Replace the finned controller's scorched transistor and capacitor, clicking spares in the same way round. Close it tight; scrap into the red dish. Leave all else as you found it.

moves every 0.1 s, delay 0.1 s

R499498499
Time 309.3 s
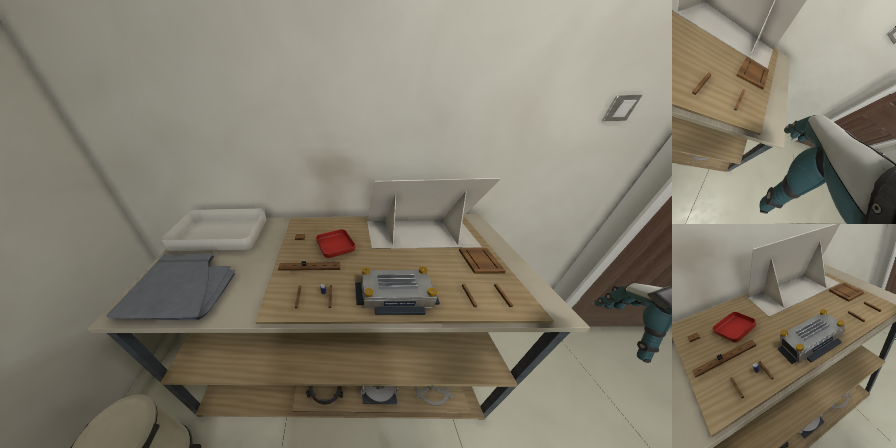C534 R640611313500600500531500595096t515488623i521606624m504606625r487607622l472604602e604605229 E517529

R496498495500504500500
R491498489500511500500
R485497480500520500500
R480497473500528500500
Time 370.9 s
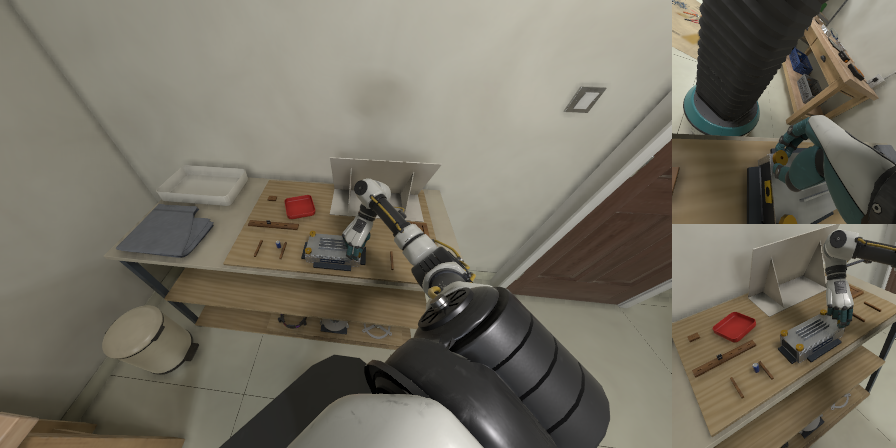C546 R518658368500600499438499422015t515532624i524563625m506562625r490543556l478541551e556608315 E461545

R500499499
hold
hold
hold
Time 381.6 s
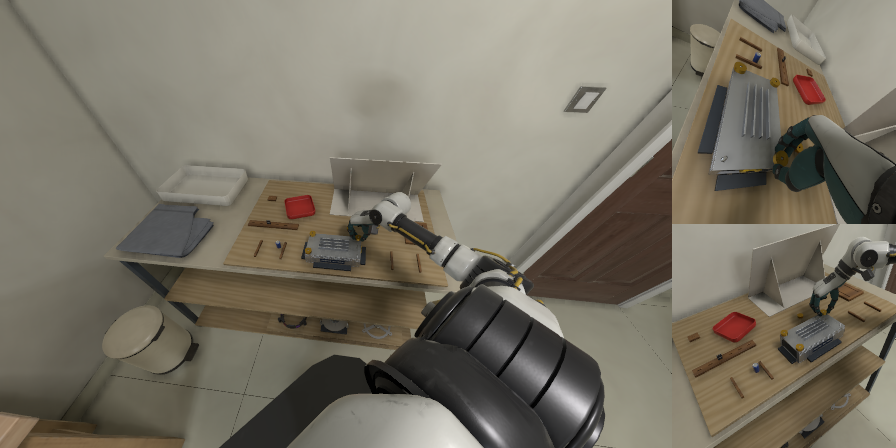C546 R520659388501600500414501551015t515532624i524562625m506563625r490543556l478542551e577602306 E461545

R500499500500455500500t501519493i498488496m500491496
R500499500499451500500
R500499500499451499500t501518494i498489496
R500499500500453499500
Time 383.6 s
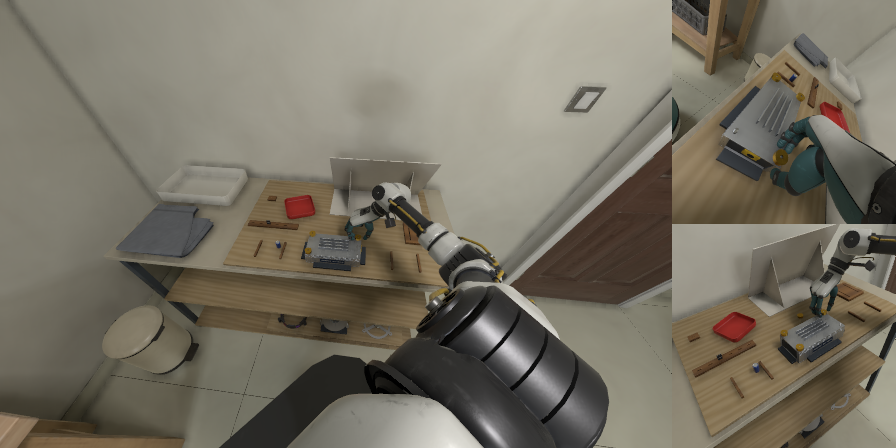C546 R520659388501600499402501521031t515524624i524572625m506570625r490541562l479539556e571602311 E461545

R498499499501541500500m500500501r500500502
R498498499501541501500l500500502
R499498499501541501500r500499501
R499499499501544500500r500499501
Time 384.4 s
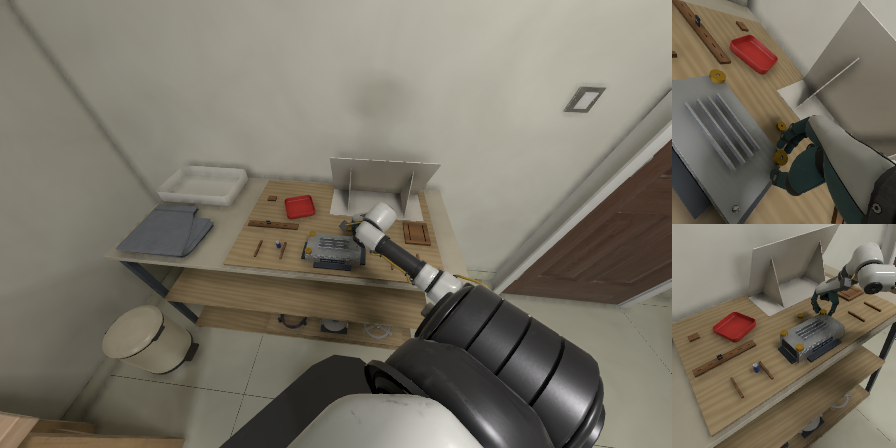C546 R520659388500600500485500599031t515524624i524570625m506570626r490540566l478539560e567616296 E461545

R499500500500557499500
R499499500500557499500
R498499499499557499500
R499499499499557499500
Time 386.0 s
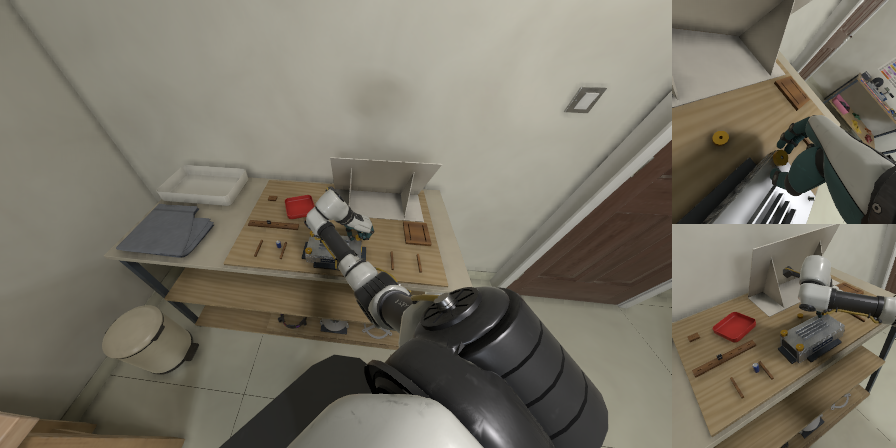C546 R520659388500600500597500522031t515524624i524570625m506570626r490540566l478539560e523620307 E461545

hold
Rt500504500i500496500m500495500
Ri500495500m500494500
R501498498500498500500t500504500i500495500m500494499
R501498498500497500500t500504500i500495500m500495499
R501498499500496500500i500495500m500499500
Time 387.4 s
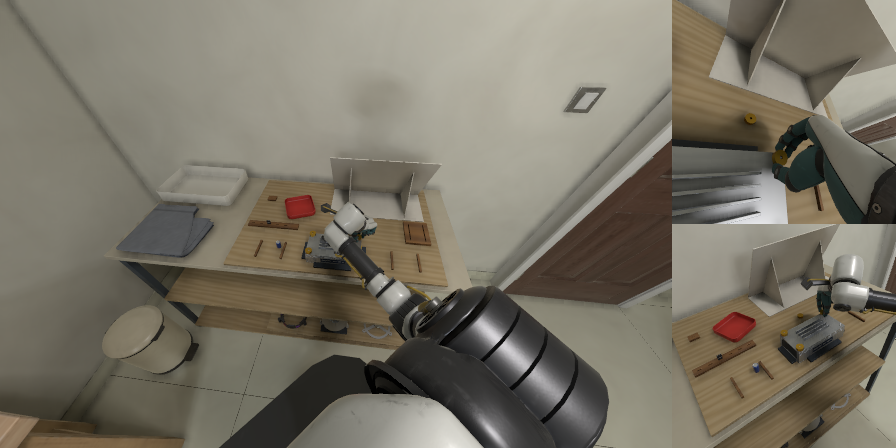C546 R520659388501600500539500592015t516532624i524563625m506561624r491540561l479539555e549625295 E461545

R499497498500445501500t503531486i497482493m499485493l500501498
R499497498500446501500t503529488m499486494r500501497l500501498
R499497498500449501500t503527489i497483494l500501498
R499497499500452501500t503525490i496484495m500488495r499501498l500501498
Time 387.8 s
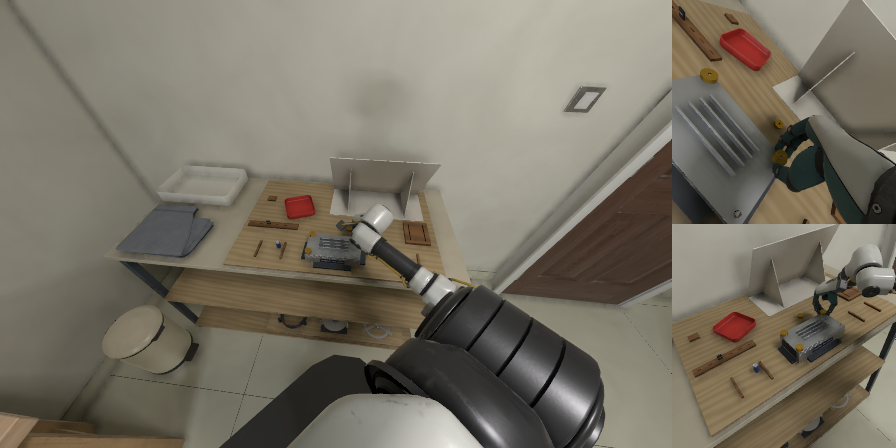C546 R520659387501600500475500597014t515532624i525563625m505561625r491540558l479540553e567616295 E461545

R499497499499455501500t503523491i497485495m501489495r499501499
R499497499499458501500t502521492i497486495m501490495l500501499
R499498499499460500500t502518494i498487496m500491496r500502499
R500498499499461500500t502517494i498488496
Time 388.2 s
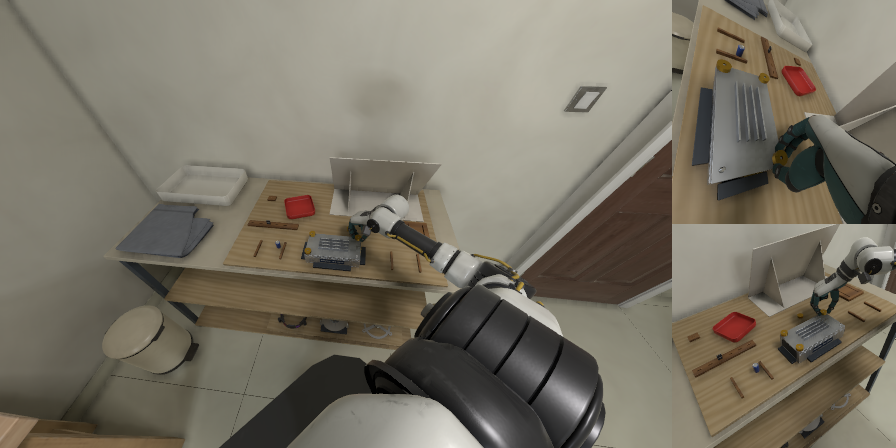C546 R520659387501600500423500564015t515532624i524563625m506561625r490541557l478542551e578603302 E461545

R500498499499460500500t502516495i498489497m499492497
R500498499499458501500
R500498499499456500500t502519494i498488496m500491497
R500498499500453500500t501513496i499490497m501494498
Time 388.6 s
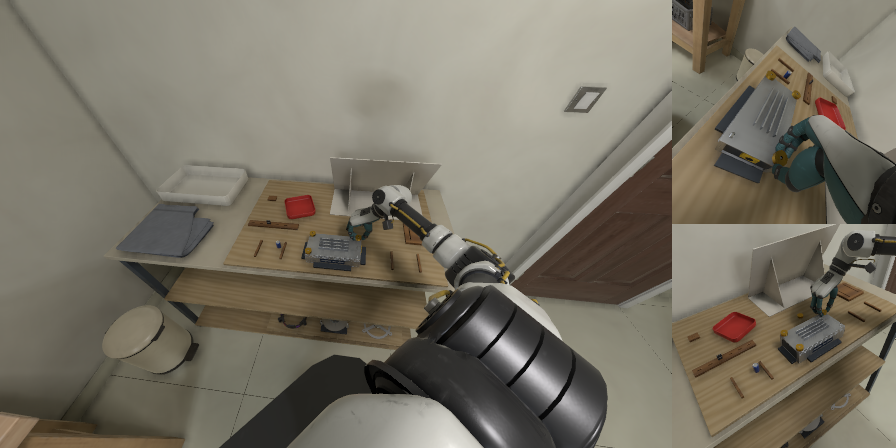C546 R520659388501600500400501506016t515532624i523563626m506561625r490543556l478542551e567602313 E461545

R500498499500452500500
R501498499500453500500i499491497
R500498498500461499500i498490497
R500497497500477499500t501516495i498489496m499493497
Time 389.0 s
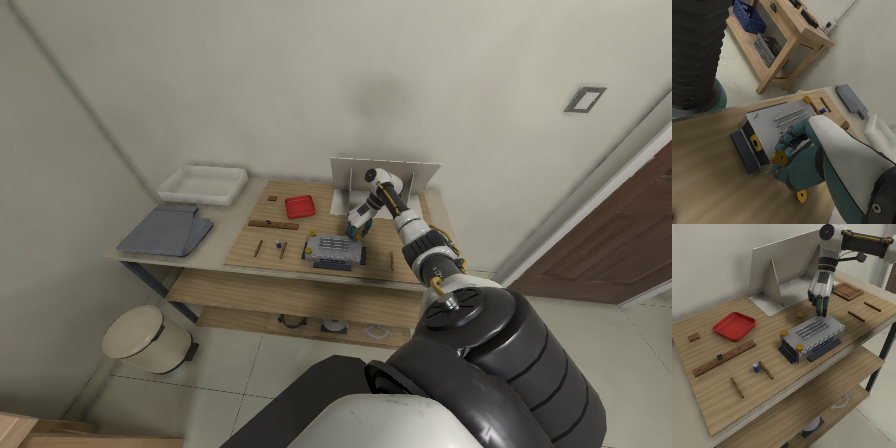C546 R520659388499600500412500452016t516531624i524563626m507561625r490543556l478542551e550601323 E461545

Rt501513496i498490497m499494497
Rt501515495
Rt501516495i499490497m500493498
Rm500493497
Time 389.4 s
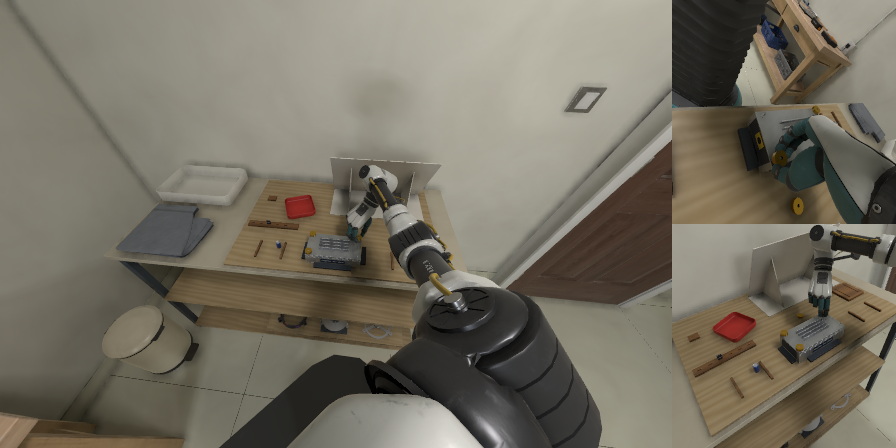C546 R520659388500600500419500441016t515531624i523563626m506561625r490543556l478542551e542599327 E461545

R500498498500502499500t501507498i499496499m500497499
R501498498500505500500t500499500i499501500m500501500
R501498498500519500500t500497500i499503500m500503500
R502498498501534500500t500496500i500505500m500505500
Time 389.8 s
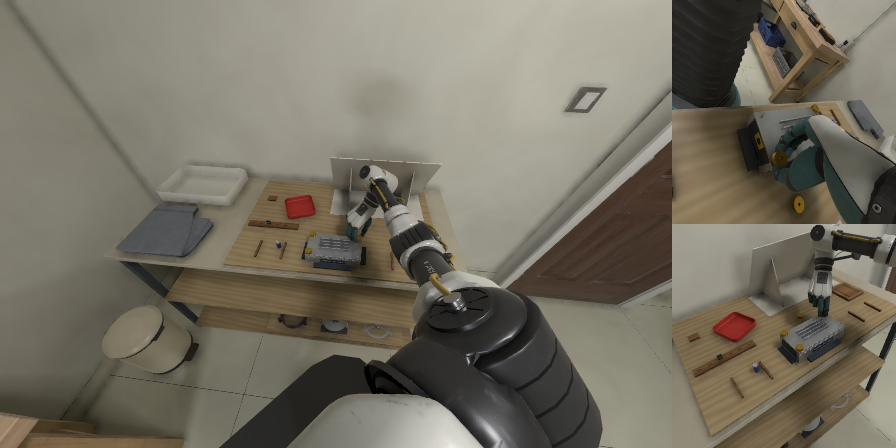C546 R520659388500600500416500445019t515530624i523564626m506563625r490543556l478542551e543599327 E461545

R502498498501545500500t501494500i500506500m500507500r500500503l501498502
R500497498501549500500m500507500r500499504l501497503
R498498497500549501500t500498500m500505499r500498507l500498505
R497498497500546501500m500501500l500499504
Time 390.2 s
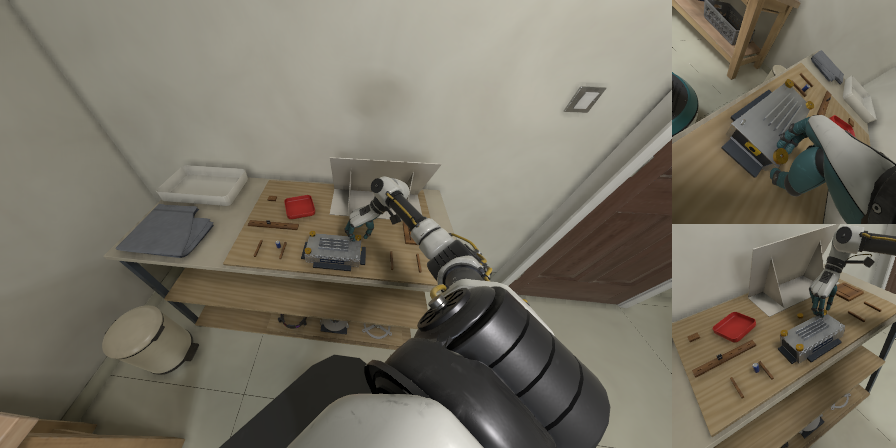C546 R521659388502600500400502502032t516524624i523571626m506571625r490542559l479539554e563603316 E461545

R497498498501543501500i500499500m500499500r500501503
R497498499501541501500m500498500r500500502l501500502
R498498499501540501500r500500502
R498498498501539501500l500500502
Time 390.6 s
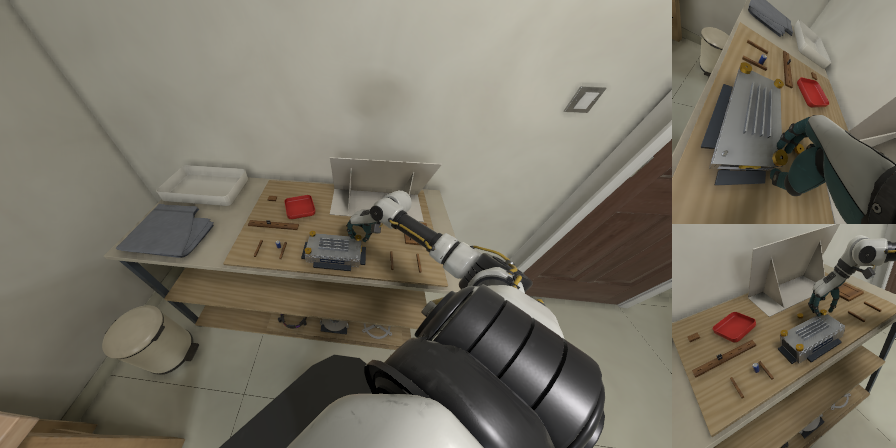C546 R520659388501600499418501557031t515524624i523570626m506570625r490541564l479539557e577601306 E461545

R498498498501540501500r500499501
R498499499501544501500r500499501
R498499499500548500500
R498499500500552499500
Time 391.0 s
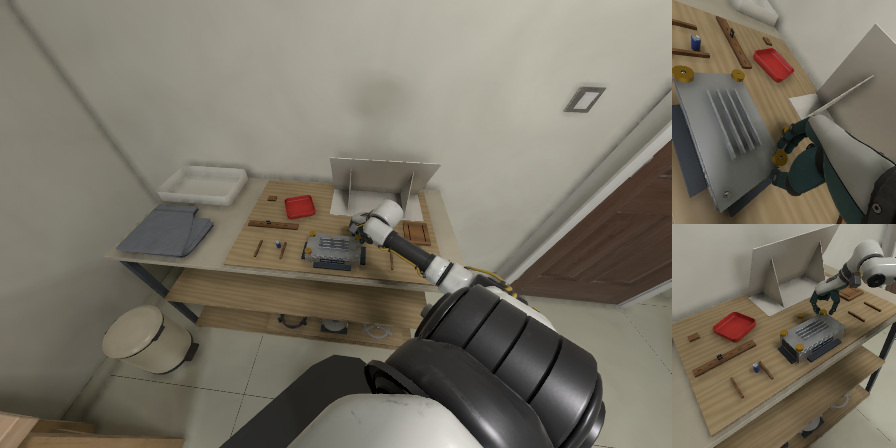C546 R520659387500600500463500593031t515524624i523570626m506570625r490540566l478539559e575609298 E461545

R498499500500555499500
R498499500500557499500
R498499499500558499500
R498499499500557499500
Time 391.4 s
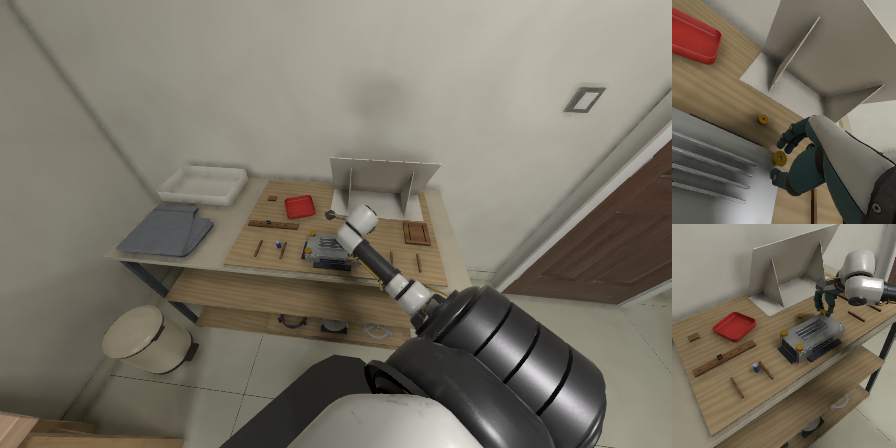C546 R520659388499600500536500593031t515524624i523570626m506570625r490540566l478539559e554623294 E461545

R498500499500557499500
R499499500499557499500
R498498499499552499500
R498498499499534499500
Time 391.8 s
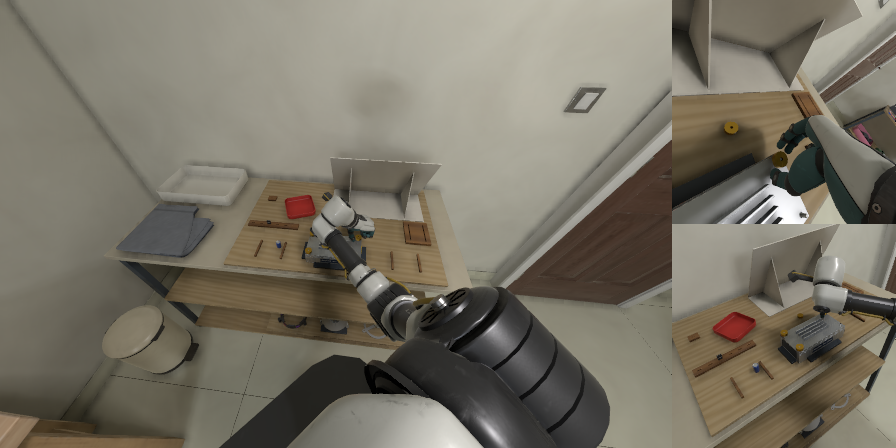C546 R520659388500600501591500541031t515524624i523570626m506570625r490540566l478539559e531624302 E461545

R499498498
hold
R500498498500500500500
R500498498
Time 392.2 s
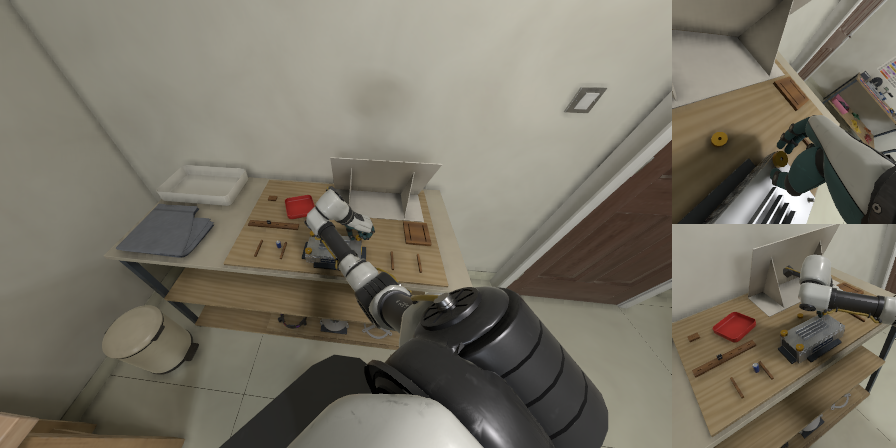C546 R520659388501600500598499522031t515524624i523570626m506570625r490540566l478539559e524620307 E461545

hold
Ri500498499
R500499499500499500500t500504500i500494499m500495500
R500499499500498501500i500495500
R500499499500497501500m500495500
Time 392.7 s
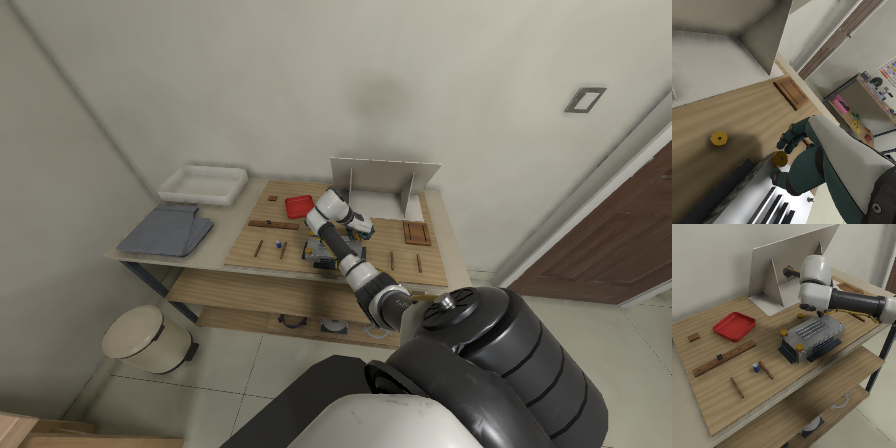C546 R520659388501600500597499522028t515525624i523567625m506569625r490540566l478539559e523620307 E461545

R500498499500496500500t500503500i500496500m500495500
R500498499500494500500t500503500
R499498499500491500500t500503500m500499500
R499498498500479500500t500507498i500497499m500497498
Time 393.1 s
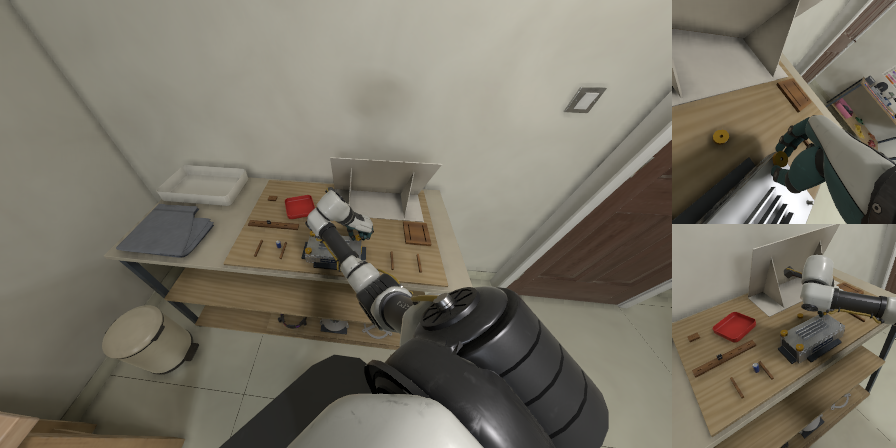C546 R520659388500600500596500528019t515529624i524563625m506563626r490540566l478539559e525621306 E461545

R500498498500462500500t501519494i499491497m500490496r500500497l501501498
R501498498500450500500t502523492i498489496m500488495
R501498498501445500500t501523492i498488496m500488495r500500497l501501497
R501498498501444500500t501526489i498487495m499487494r500500497
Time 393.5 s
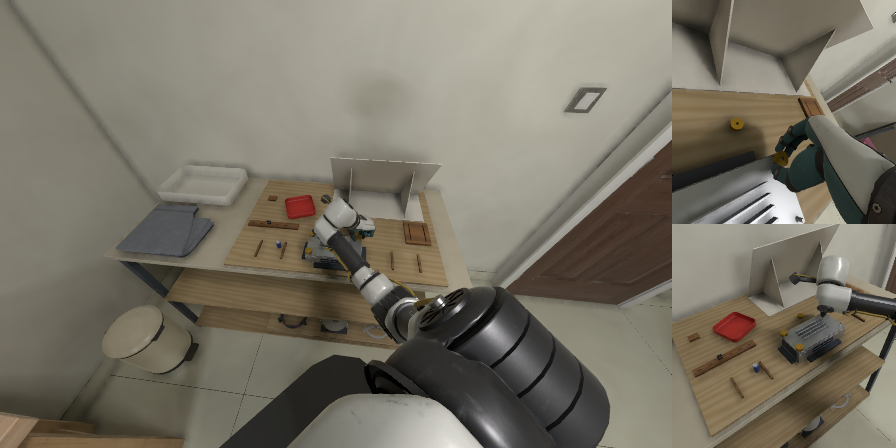C546 R520659388500600499575500567016t517531624i524561625m506562625r490540564l479540557e536625299 E461545

R501497498500444500500t501529487i498486494m499486493r500500497l500500498
R501497499500445500500t501530487i497485495m499485493r500500497l500500498
R501497499500445501500i497485494r500500497l500500498
R501497499500447501500t500528487l500501498
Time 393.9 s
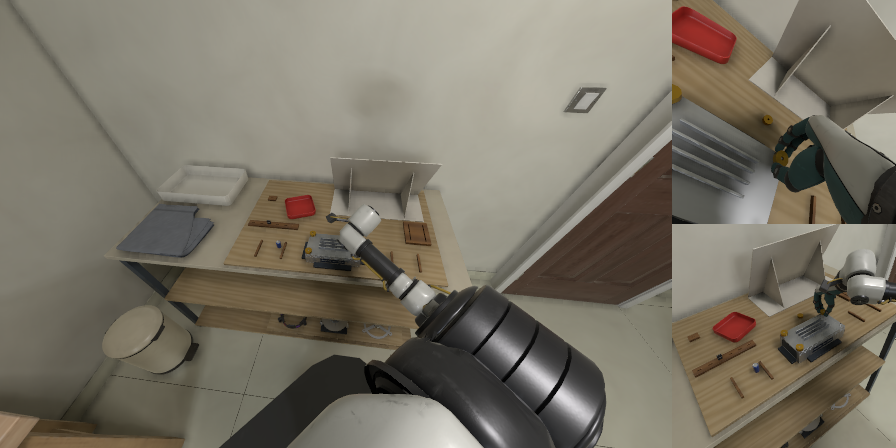C546 R520659388501600500507500600015t517532624i524561625m505562625r490540560l479540555e560621294 E461545

R501498499500451501500t500526489i498486495m500486494r500501498l500501498
R501497500500454501500t499523490i498487495m500488494l500501498
R501497500500457501500t499522492i498488496r499501498
R501497500500460500500t499521492m501488495r499501499l500501499
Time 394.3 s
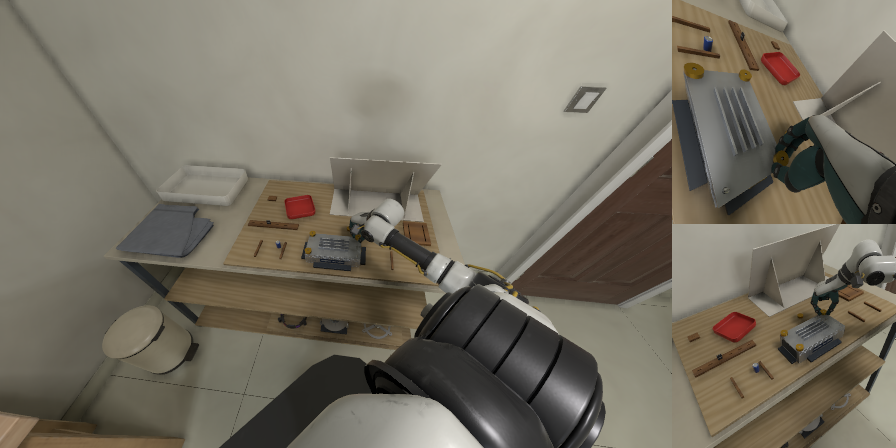C546 R520659387500600500442500581015t517532623i523562625m505562625r491541558l479541552e577607300 E461545

R501498500500461500500
R501498501500460500500t498521492r500502499
R501497501499460500500i499489496m499488495
R501498501499457500500
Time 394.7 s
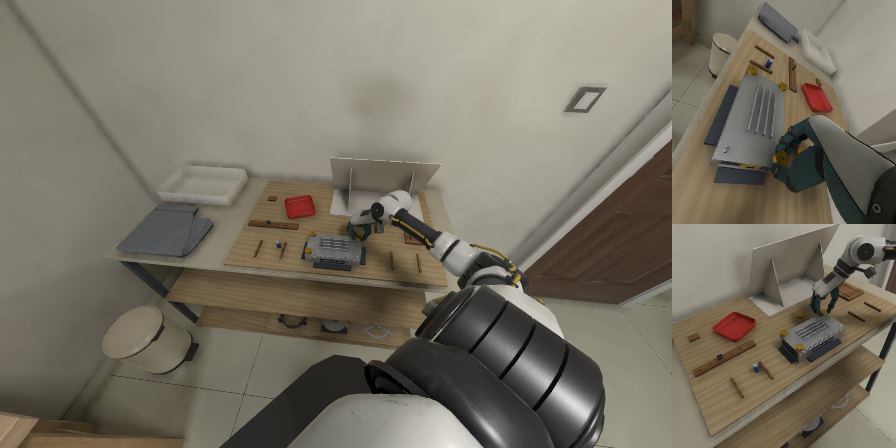C546 R520659388501600500405500532015t517532624i523562625m507562625r490542556l478542551e573602310 E461545

R501498501500453500500
R500498500500451500500
R500498500499453500500
R499497499499458500500t499522491i497488496m500487494
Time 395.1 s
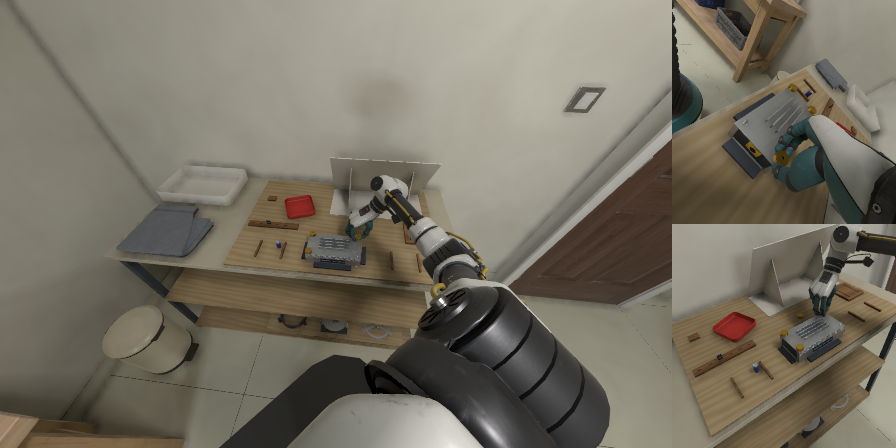C546 R520659388500600501403500478015t516532623i524561625m506563625r490543556l478542551e558603319 E461545

R499497498499472500500
R499497498
Rt500525490m500487494
R499497498500500499500i498487496m499486494
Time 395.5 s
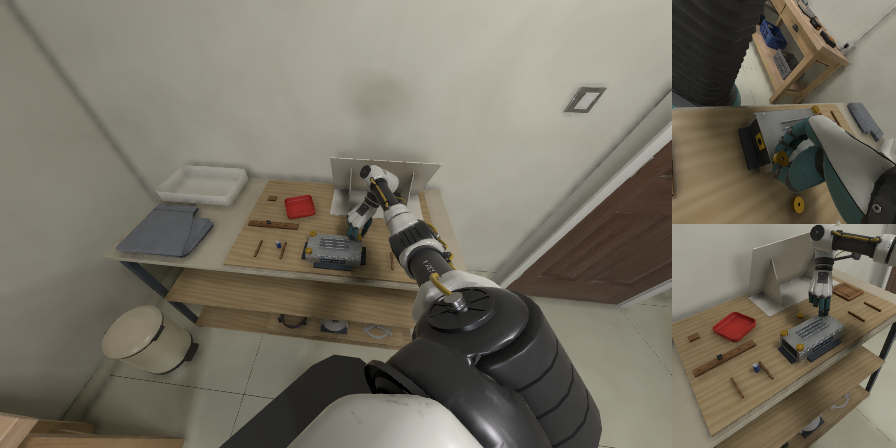C546 R521659388499600500419499441015t516532623i523561625m506562625r490543556l478542551e542599327 E461545

Ri498487495
Rt499518494i499491497m500490496
R499497498500501500500t499510497i499495498m501495498
R499497498500503500500t500501500i500501500m501500500
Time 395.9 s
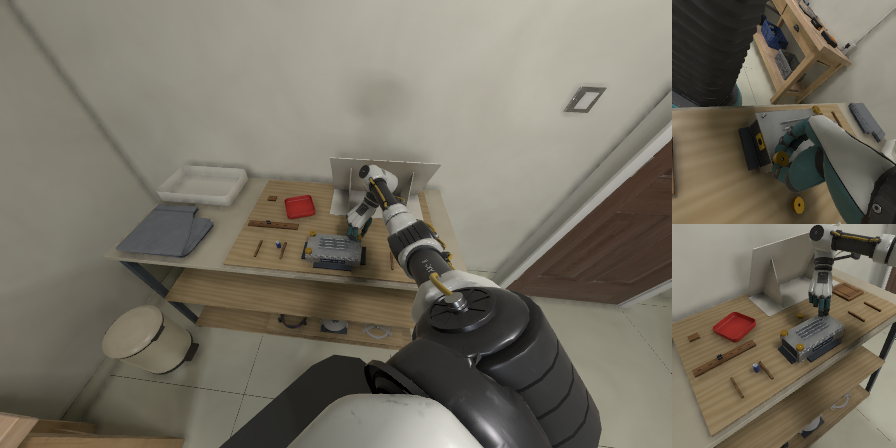C546 R520659388500600500419500441015t516531623i523561625m505562625r490543556l478542551e542599327 E461545

R500498499500514500500t500499500i500503500m500502500
R500498499500530500500t500497500i500504500m500504500
R501498498500542500500t500495500i500506500m500506500r500499502l500499501
R501497497500547500500t499495500i500506500m500506500r500500504l501498505
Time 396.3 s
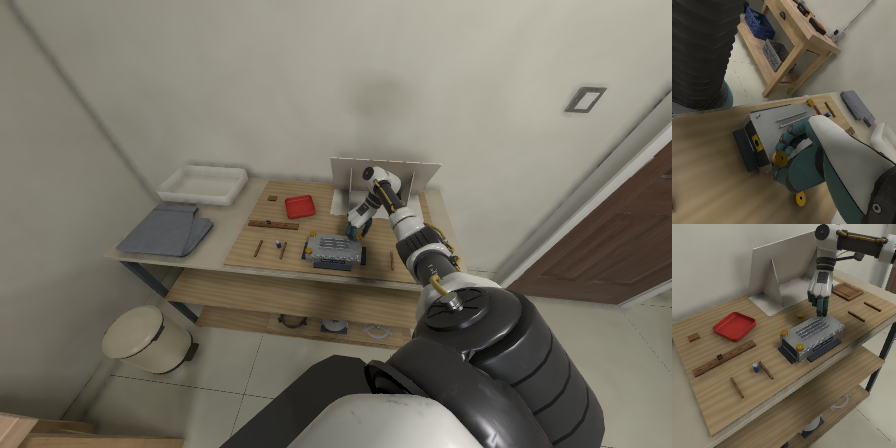C546 R520659388500600500406500465022t516528624i524565625m506566625r490543556l478542551e556602320 E461545

R500498497500548500500m500503500r500499504l500499503
R499498497500547501500r500498506l501498503
R498498497501544501500i500500501r500498505l501498503
R499498498501541501500i500499500r500499504
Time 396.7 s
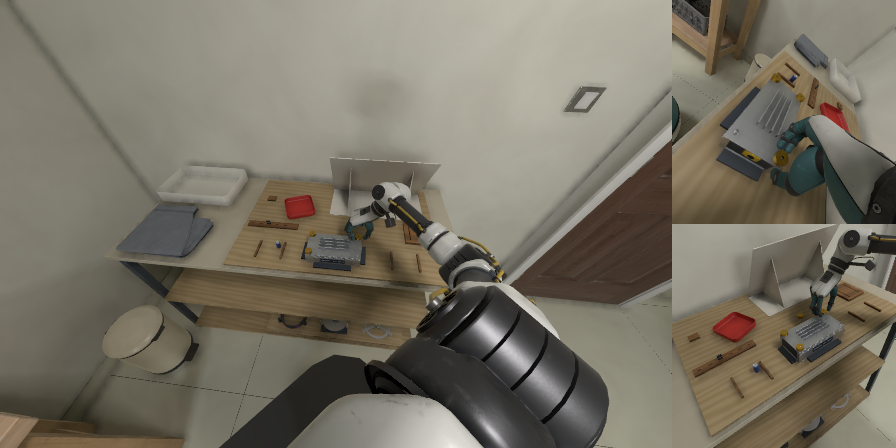C546 R520659388501600499402501521031t515524624i524570625m506570625r490541561l478540555e571602311 E461545

R498499499501540501500i500499500l500500502
R498499499500539501500r500500502
R498499499500540500500l500500501
R499499499500543499500l500500502
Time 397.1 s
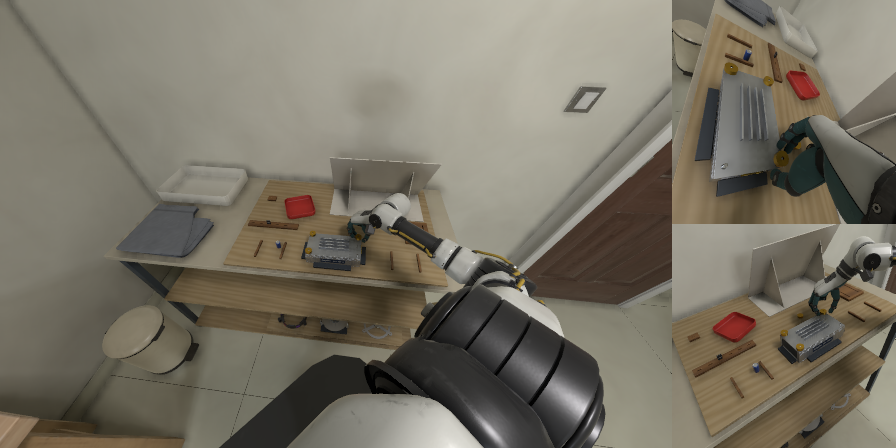C546 R520659388500600499428500569031t515524624i524569625m506570625r490540565l479539558e578603303 E461545

R499499499500547499500
R499499500501552500500
R499499500501555499500
R499499500500557499500
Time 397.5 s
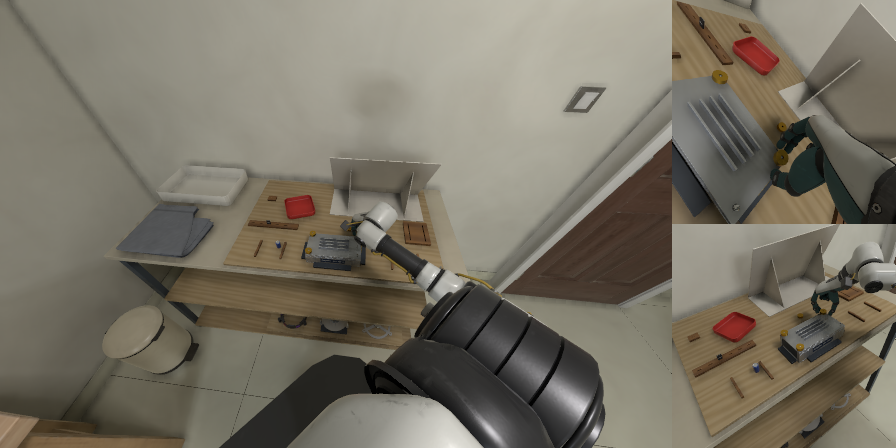C546 R520659388499600500483500598031t515524624i524569625m506570625r490540566l478539560e569615296 E461545

R498499500499557499500
R498499500499557499500
R498500499499557499500
R499499499499557499500
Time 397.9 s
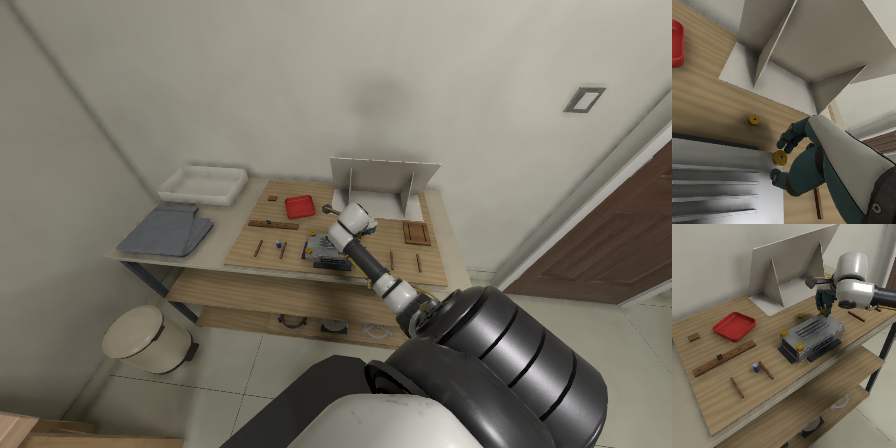C546 R520659388499600500564501576031t515524624i524569625m506570625r490540566l478539560e537625298 E461545

R499499499499556499500
R499498498499539499500
R499498498499519499500
hold
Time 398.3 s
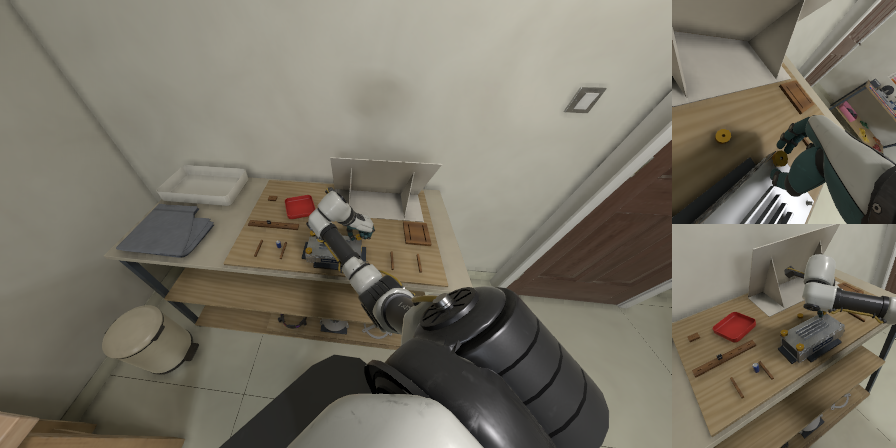C546 R520659388499600501597500526031t515524624i524569625m506570625r490540566l478539560e525621306 E461545

hold
hold
hold
hold
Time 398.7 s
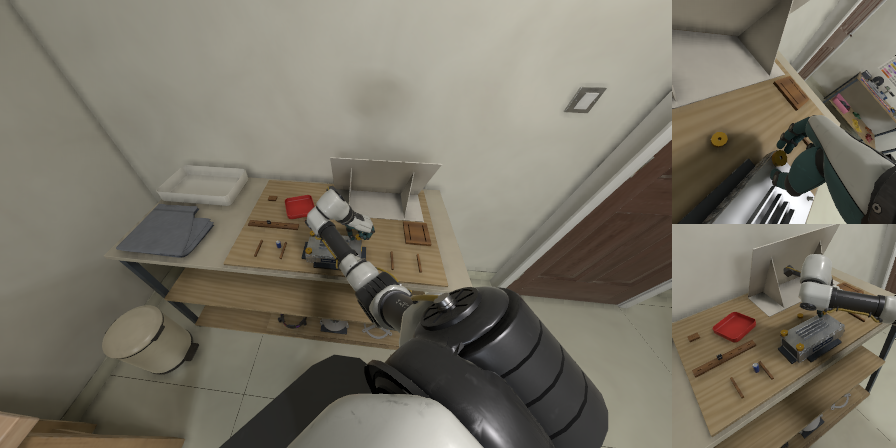C546 R520659388500600500598500522031t515524624i524569625m506570625r490540566l478539560e524620307 E461545

hold
hold
R501498499500499500500t500508500i500495500m500495500
R501498498500497500500t500509500
R500498498500496500500t500503500i500495500m500495500
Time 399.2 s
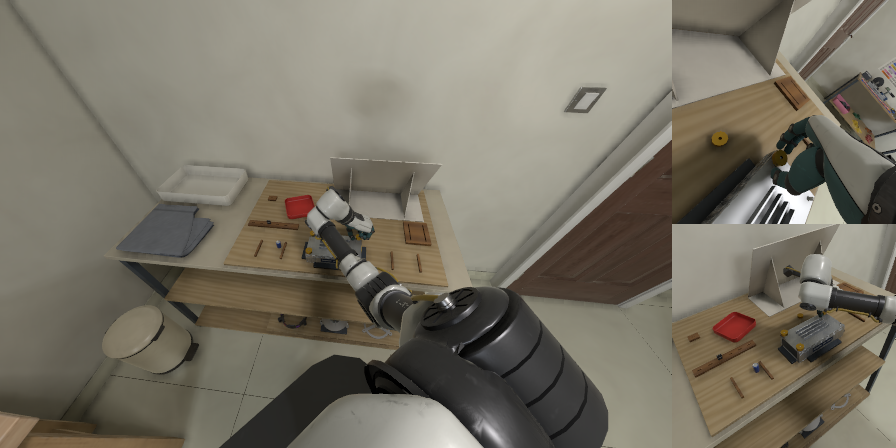C546 R520659388500600500597500523025t515528624i524567625m506567625r490540566l478539560e524620307 E461545

R500499498500495500500t500498500i500495500m500495500
R500499499500493500500t500505499i499497499m500498499l500500499
R500498499500488500500t502518495i498491497m499493497r500500497l501501498
R499498498500472500500t503524492i498489496m499491496l501500497
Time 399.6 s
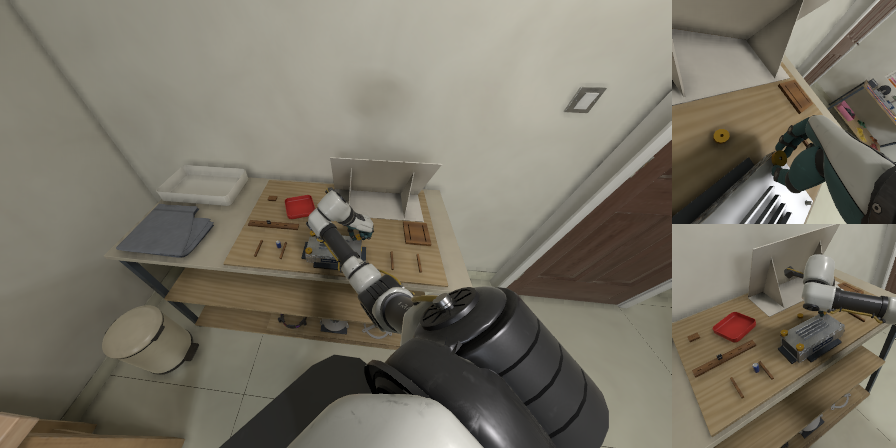C546 R520659388500600500595500531018t515530624i524564625m506563625r490540566l478539559e525621306 E461545

R500498498500456500500t502522492i499488496r500500497l501501497
R501498498501447500500t502522492i498486495m500491496r500500497
R501498499501446500500t502523491i498485495m500490496r500500497l501500498
R500498499500445500500t502526489i497483494m500489495r500500497l500500498
